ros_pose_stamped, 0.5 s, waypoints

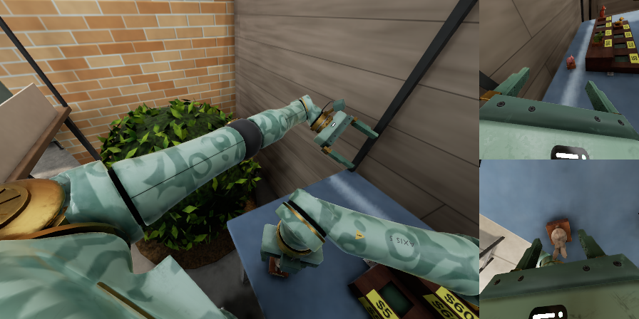R 330 40 834, -2 0 -100, 40 -91 -1, 72. L 686 -15 977, -2 -95 -31, -86 18 -47, 110. Base. Camera 175 50 1280, 58 44 -68, 60 -80 0
right_pose: {position: {x: 0.3297, y: 0.0404, z: 0.8336}, orientation: {x: -0.978, y: -0.207, z: 0.008, w: 0.001}}
right_gripper: {position: 0.0716}
left_pose: {position: {x: 0.6857, y: -0.0147, z: 0.9773}, orientation: {x: 0.397, y: -0.707, z: 0.503, w: 0.299}}
left_gripper: {position: 0.1100}
base: {forward: 0.0000, left: 0.0000, turn_left: 0.000}

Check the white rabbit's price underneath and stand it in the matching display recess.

right_pose: {position: {x: 0.3307, y: 0.0404, z: 0.8043}, orientation: {x: -0.978, y: -0.207, z: 0.004, w: 0.003}}
right_gripper: {position: 0.0583}
left_pose: {position: {x: 0.6858, y: -0.0145, z: 0.9773}, orientation: {x: 0.397, y: -0.706, z: 0.504, w: 0.300}}
base: {forward: 0.0001, left: 0.0000, turn_left: 0.000}
